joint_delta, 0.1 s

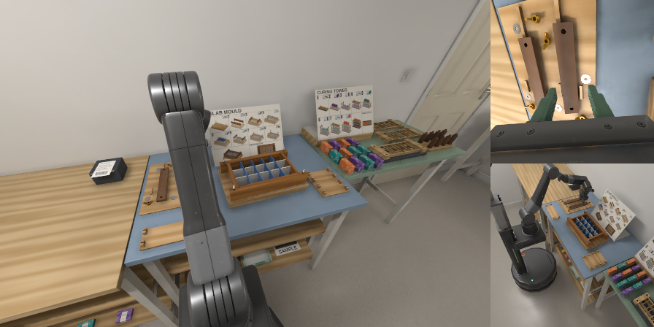R joints -3 44 65 23 71 -5, 642 52 964, 0 36 -93, 1 -93 -36, 48. Torso joints 437. Base. Camera -84 -22 1491, 75 -20 -62, -26 -97 0

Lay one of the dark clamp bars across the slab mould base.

R492518494516484496500 B500500500
